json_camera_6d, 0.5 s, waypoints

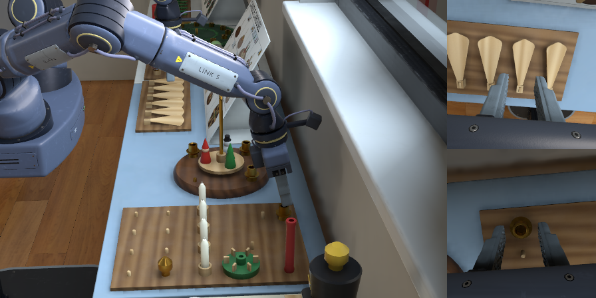R 121 88 1346, 24 86 44, 5 44 -89, 38. L -139 -198 1797, 1 90 44, 6 44 -89, 30. Base. Camera 743, -1 -90 -44
{"right": {"position": [0.121, 0.088, 1.346], "rotation": [0.968, -0.241, -0.065, 0.050, 0.444, -0.894], "gripper": 0.038}, "left": {"position": [-0.139, -0.198, 1.797], "rotation": [0.998, -0.030, 0.047, 0.056, 0.443, -0.895], "gripper": 0.030}, "base": [0.000, 0.000, 0.000]}

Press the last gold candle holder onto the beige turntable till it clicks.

{"right": {"position": [0.119, 0.104, 1.356], "rotation": [0.968, -0.243, -0.067, 0.049, 0.443, -0.895], "gripper": 0.038}, "left": {"position": [-0.139, -0.198, 1.797], "rotation": [0.998, -0.030, 0.047, 0.056, 0.444, -0.894], "gripper": 0.030}, "base": [0.000, 0.000, 0.000]}
